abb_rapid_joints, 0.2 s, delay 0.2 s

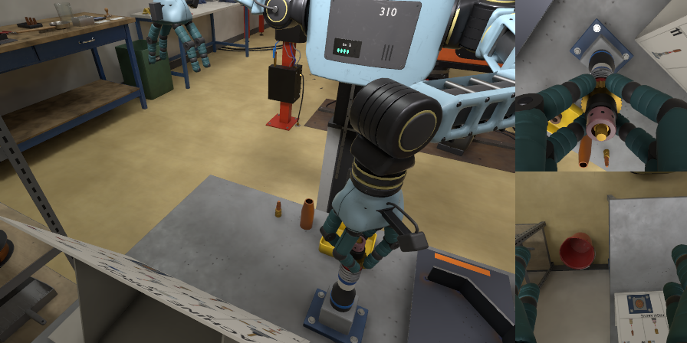R joints 6 108 12 117 -66 98 120, 366 -372 347, 0 0 -100, 0 100 0, 112, tips 19 -66 131, 19 66 131, -19 66 131, -19 -66 131. L joints 85 19 -82 59 -98 93 -6, 591 124 191, 0 0 -100, 69 -72 -1, 7, tips 19 11 130, 19 -12 131, -19 -11 130, -19 11 131. Torso joints 787. Base. Camera 914 136 554, -71 -39 -59, -48 88 0
T_ROB_R: MoveAbsJ [6.2,107.7,12.1,116.9,-65.8,97.6,119.6], vmax, fine, tool0;
T_ROB_R: g_MoveTo 111.7;
T_ROB_R: Set_thumb [18.6,-65.9,131.1];
T_ROB_R: Set_index [18.6,65.8,131.2];
T_ROB_R: Set_middle [-18.6,65.8,131.2];
T_ROB_R: Set_ring [-18.6,-65.8,131.2];
T_ROB_L: MoveAbsJ [84.6,18.8,-82.4,59.2,-97.5,92.5,-6.4], vmax, fine, tool0;
T_ROB_L: g_MoveTo 6.8;
T_ROB_L: Set_thumb [19.5,11.0,129.9];
T_ROB_L: Set_index [18.6,-12.0,130.7];
T_ROB_L: Set_middle [-18.6,-10.5,130.2];
T_ROB_L: Set_ring [-18.6,11.5,130.5];
Set_torso [786.9];
Set_base [0.0,0.0,0.0];

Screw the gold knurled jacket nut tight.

T_ROB_R: MoveAbsJ [6.5,107.5,11.9,116.9,-66.0,97.7,119.6], vmax, fine, tool0;
T_ROB_R: Set_thumb [18.6,-65.8,131.2];
T_ROB_R: Set_index [18.6,65.7,131.2];
T_ROB_R: Set_middle [-18.6,65.7,131.2];
T_ROB_R: Set_ring [-18.6,-65.7,131.2];
T_ROB_L: MoveAbsJ [85.6,19.3,-84.0,60.0,-96.1,91.6,-71.3], vmax, fine, tool0;
T_ROB_L: g_MoveTo 0.0;
T_ROB_L: Set_thumb [18.1,2.6,126.2];
T_ROB_L: Set_index [18.6,7.2,121.1];
T_ROB_L: Set_middle [-18.6,5.9,121.8];
T_ROB_L: Set_ring [-18.6,-6.9,121.3];
